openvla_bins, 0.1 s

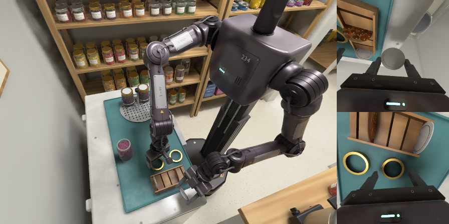R -58 250 865, -9 67 74, -76 43 -49, 86. L 66 349 718, -56 74 36, 55 66 -50, 66. Base. Camera 1729, 7 -64 -77

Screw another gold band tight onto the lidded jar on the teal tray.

128 132 131 129 128 128 200 128 128 128 128 128 128 139 128 128 128
